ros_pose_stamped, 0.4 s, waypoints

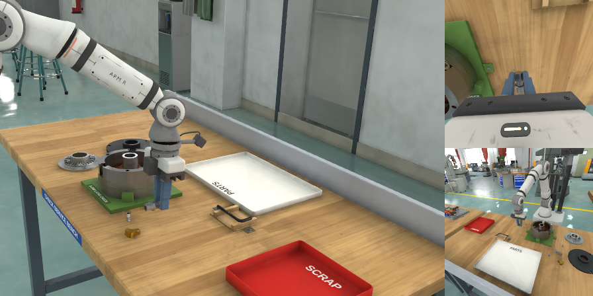R 534 -106 48, -7 0 -100, 7 -100 0, 17. Camera 98 -1075 580, 49 80 -35, 86 -51 4
pose: {position: {x: 0.5341, y: -0.1065, z: 0.0484}, orientation: {x: 0.999, y: 0.033, z: -0.036, w: 0.000}}
gripper: {position: 0.0169}

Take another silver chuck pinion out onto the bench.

pose: {position: {x: 0.5348, y: -0.1109, z: 0.0148}, orientation: {x: 0.999, y: 0.033, z: -0.035, w: 0.003}}
gripper: {position: 0.0000}
